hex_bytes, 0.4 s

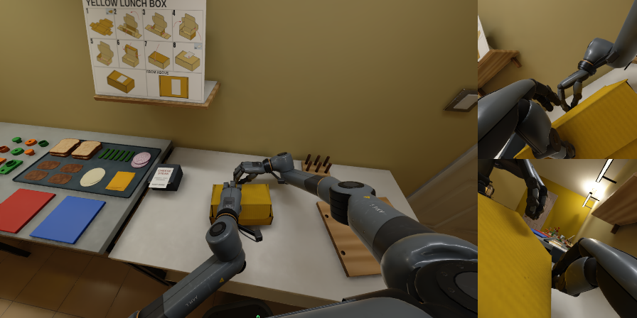R -2 639 467, -57 80 -17, -82 -57 8, 0, tips 17 43 124, 24 54 125, 6 52 124, -13 52 121. L -9 569 335, 5 89 46, -1 46 -89, 69, tips 16 -2 123, 27 -87 125, 6 -87 124, -16 -87 121. Base. Camera 1508, 0 72 69, 100 0 0

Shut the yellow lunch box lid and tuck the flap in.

7FD8037F9800800800FE68008008008008008008008008008008008007E88759337A280C80266980A7CA7FF800800800800800800800800800800800800
